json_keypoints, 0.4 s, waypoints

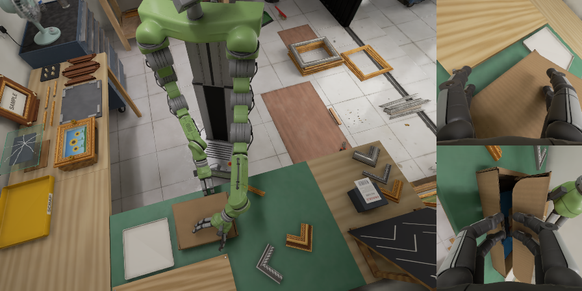R 582 123 86, 73 35 -59, 53 25 81, 14, tips 18 -16 147, 18 14 146, -18 14 146, -18 -16 146. L 783 167 88, 61 -46 -65, -31 -89 34, 126, tips 18 73 147, 18 -73 147, -18 -73 146, -18 74 147. Base. Camera 817 306 1162, -42 -16 -89, -21 97 -8
{"right": {"points": [494.0, 82.0, 156.9, 572.6, 119.2, 72.6, 590.5, 127.6, 99.7], "thumb": [18.4, -15.7, 146.8], "index": [18.4, 13.8, 145.9], "middle": [-18.4, 13.5, 145.8], "ring": [-18.4, -15.5, 146.3]}, "left": {"points": [709.7, 222.6, 165.9, 759.7, 102.4, 113.0, 805.8, 232.1, 63.8], "thumb": [18.0, 72.8, 147.1], "index": [18.4, -73.2, 146.6], "middle": [-18.4, -72.7, 146.4], "ring": [-18.4, 73.7, 146.7]}, "base": [0.0, 0.0, 0.000]}

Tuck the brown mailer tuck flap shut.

{"right": {"points": [494.0, 81.7, 157.4, 573.5, 119.5, 73.5, 593.7, 128.9, 106.1], "thumb": [18.4, -15.9, 146.9], "index": [18.4, 20.0, 148.2], "middle": [-18.4, 20.9, 148.1], "ring": [-18.4, -15.6, 146.5]}, "left": {"points": [709.2, 221.3, 162.0, 759.2, 101.9, 107.5, 805.2, 232.2, 59.9], "thumb": [18.0, 72.7, 147.1], "index": [18.4, -73.1, 146.7], "middle": [-18.4, -72.8, 147.0], "ring": [-18.4, 66.9, 149.2]}, "base": [0.1, -0.1, 0.000]}
